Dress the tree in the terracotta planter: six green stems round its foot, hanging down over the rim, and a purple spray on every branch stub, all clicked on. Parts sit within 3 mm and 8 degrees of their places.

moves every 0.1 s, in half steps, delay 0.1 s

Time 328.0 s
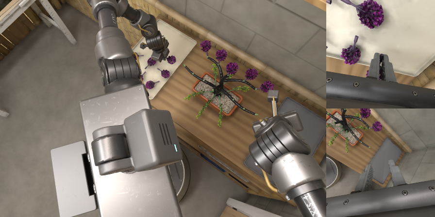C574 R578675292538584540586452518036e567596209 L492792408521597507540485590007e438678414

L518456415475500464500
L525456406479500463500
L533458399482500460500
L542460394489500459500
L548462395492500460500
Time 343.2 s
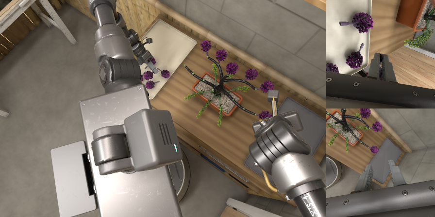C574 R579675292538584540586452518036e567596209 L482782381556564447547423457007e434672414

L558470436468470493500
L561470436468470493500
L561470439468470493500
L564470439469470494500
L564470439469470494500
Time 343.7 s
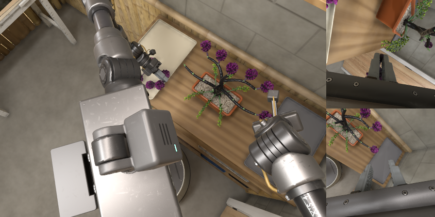C574 R579675292538584540586452518036e567596209 L496775366572546449549413491007e430680411

L568468438469472494500
L569468439469472494500
L573468441469470494500
L573468444468470496500
L575468443466470494500
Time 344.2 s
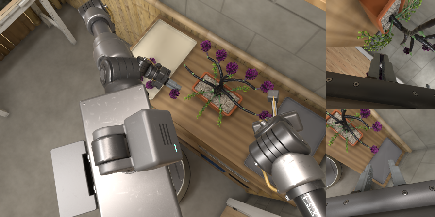C574 R579675292538584540586452518036e567596209 L513768351586531459543413525007e425694404

L576466444466472494500
L579468447469472494500
L581468450469472497500
L584468451468470496500
L584468454468472496500
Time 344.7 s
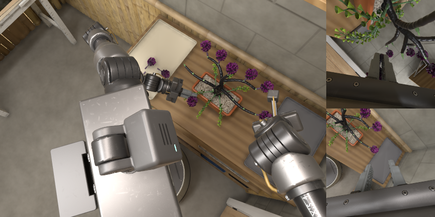C574 R578675292538584540586452518036e567596209 L531760338595518474530423556007e424716391

L586468454468472496500
L588468458468472496500
L589470460466472497500
L590472464466472497500
L594472466465472495500e577572389
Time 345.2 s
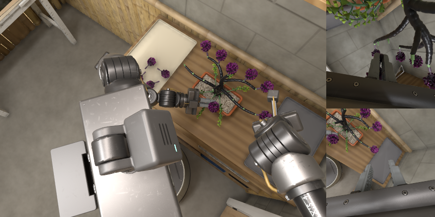C574 R579675292538584539586452518036e567596209 L552753328599510493511441580007e432738368

L592476470466474497500
L589480475468476496500
L580486483472478497500
L568492490475482498500
L553500498480486498500
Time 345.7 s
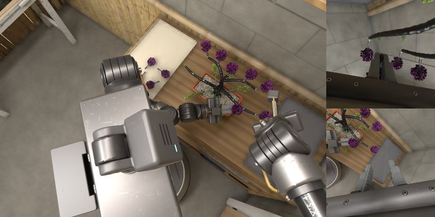C574 R579675292538584540586452518036e567596209 L572748322599507510493463593007e451752342

L541510502486490499500
L527512504492494499500
L513508503494496499500
hold
hold
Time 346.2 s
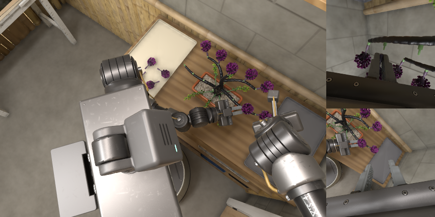C574 R579675292538584540586452518036e567596209 L583749321598508519483476596007e459754334

hold
hold
L500502503
L499506506
L498510507
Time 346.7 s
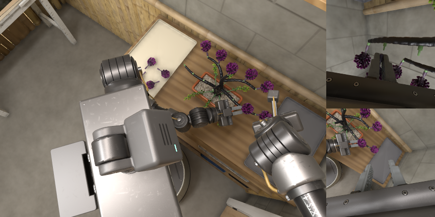C574 R579675292538584540586452518036e567596209 L583749321598508519483476596007e459754334

L499512506
L501512504
L501512504
L501516504
L502520506
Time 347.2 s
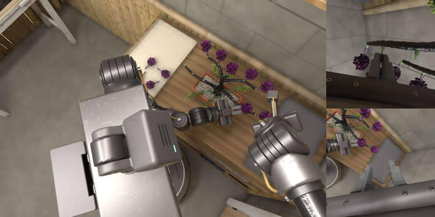C574 R578675292538583540586452518036e567596209 L583751322598507519483477596007e459754335

L504524507
L504530507
L503504503500500503500
L503500500499500506500
L503500500
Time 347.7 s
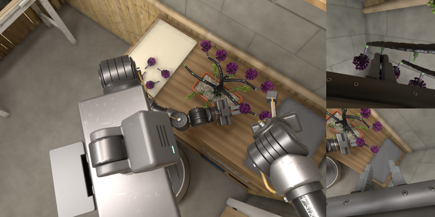C574 R578675292538583540586452518036e567596209 L583751323598505519483477596006e459754335

hold
hold
hold
L499498498498500501500
L500498500
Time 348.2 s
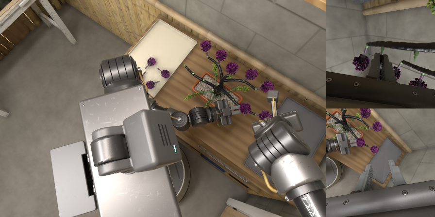C574 R578675292538584540586452518036e567596209 L583751323598507519483477596006e459754335

hold
hold
L499498498
hold
hold
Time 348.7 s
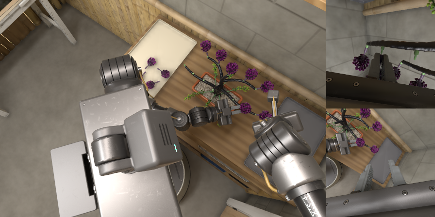C574 R579675292538584540586452518036e567596209 L583751323598508519483477596006e458754335

L500498500
L500492497
L499488496
L499488496
L497488497
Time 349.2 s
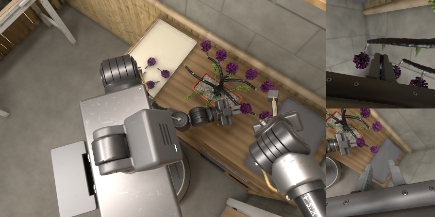C574 R579675292538584540586452518036e567596209 L583749322598508519483477596006e459754334

L499488498
L499490498
hold
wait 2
L500502500
L501508502
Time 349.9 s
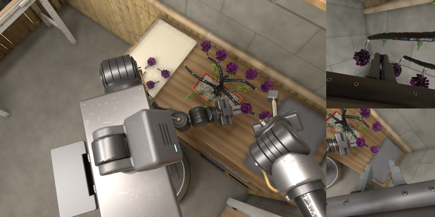C574 R579675292538584540586452518036e567596209 L582747322598508519483477596006e459754334

L501512502
L500512503
L500512503
L500512503
L501514502
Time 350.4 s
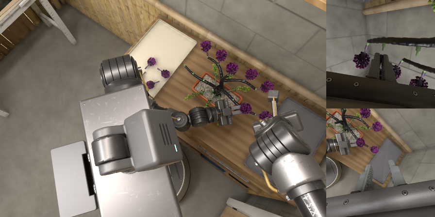C574 R579675292538584540586452518036e567596209 L583749322598508519483477596006e458754334

L501512502
L503512503
L501512504
L501516504
L498518504500500503500
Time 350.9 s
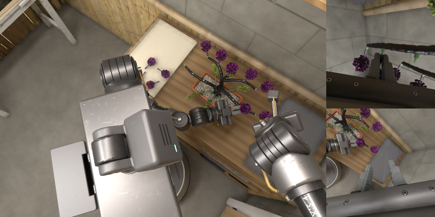C574 R579675292538584540586452518036e567596209 L583752323598507519483477596006e459754335

L498516504
L498522504
L498526507
L498530507
L498502501501500504500
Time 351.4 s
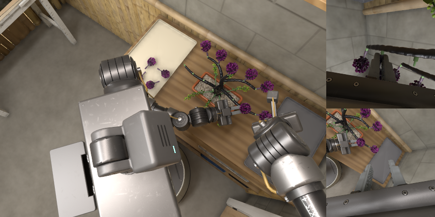C574 R578675292538583540586452518036e567596209 L583753323598506519483478596006e459754335

hold
hold
hold
hold
hold
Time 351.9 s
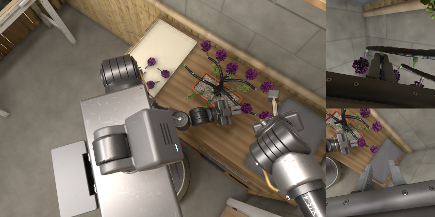C574 R579675292538584540586452518036e567596209 L583753323598508519483477596006e458754335

L497498500500500500500
L496496498
L496494498500500500500
hold
hold
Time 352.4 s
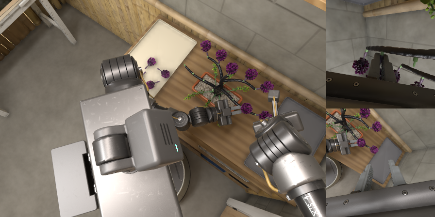C574 R579675292538584540586452518036e567596209 L583753323598509519483477596006e458754335

hold
hold
L499498498500500500500
hold
hold
hold
L499500498500500500500
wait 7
L500500500500500500521
hold
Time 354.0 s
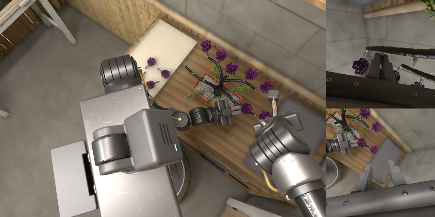C574 R579675292538584540586452518036e567596209 L583753323598510519483477596006e459754334

hold
hold
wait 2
L496498498
L471494493500500497500
L440490490
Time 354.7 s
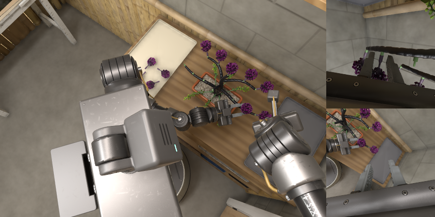C574 R579675292538584540586452518036e567596209 L583753323598510519483477596027e458754334

L408496493494504502500
L392502502486510509500
L385514512480512517500
L386524522475514521500
L389534530472512526500e407444598
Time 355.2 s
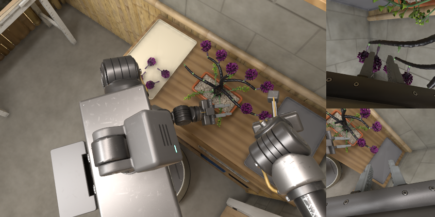C574 R578675292538584540586452518036e567596209 L563753322598515513489483598027e439750340

L395538533471510527500e422436607
L400540537472506529500e432428606
L404540538472504529500
L405542543472502532500
L408542546473500533500
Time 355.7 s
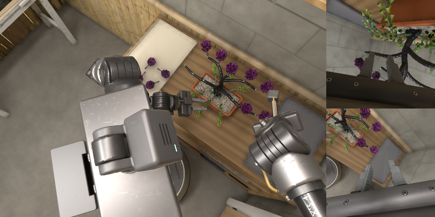C574 R579675292538584540586452518036e567596209 L537762330592538500498505600027e420734365

L413544549474498532500
L417542551474496532500
L419542552476494533500
L418540555477492535500
L421540558477492535500
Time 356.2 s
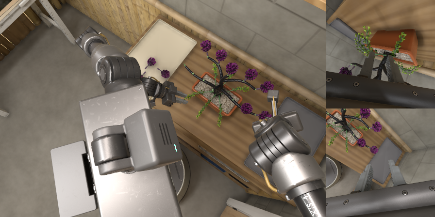C574 R579675292538584540586452518036e567596209 L516772342579560491492526596027e416711389

L421538561477490535500
L426536564479488534500
L427534566479488534500
L430532569480488535500
L430530572480488535500
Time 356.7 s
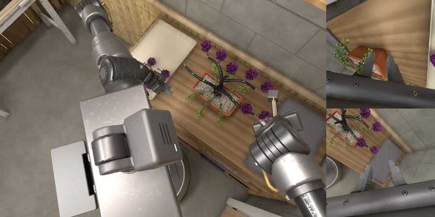C574 R579675292538584540586452518036e567596209 L498781357561578484475538589027e425687407

L432528575480486535500
L435526578480484535500
L436522582483484535500
L437520587483484535500
L438518591483484535500
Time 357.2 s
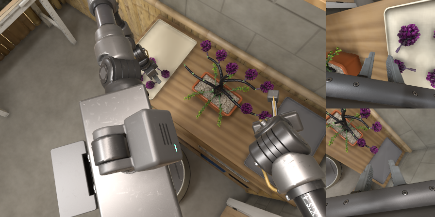C574 R579675292538584540586452518036e567596209 L482788375539589476454542578027e436670415

L442516593483482533500
L446514592484482531500
L449514589486482530500
L459518576488486526500
L471522558491488521500
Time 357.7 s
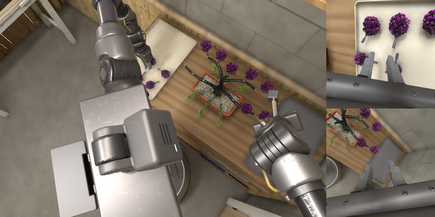C574 R579675292538584540586452518036e567596209 L468791397519593467433536565027e440665416

L484516534
L494508515
hold
L502500499500500500500
hold
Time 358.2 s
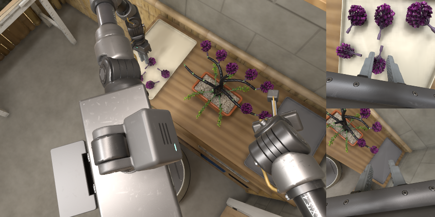C574 R578675292538584540586452518036e567596209 L464795405512593464426533559027e437670415

hold
L501518494500502500500
L503536487
L504544483498504501500
L504536486
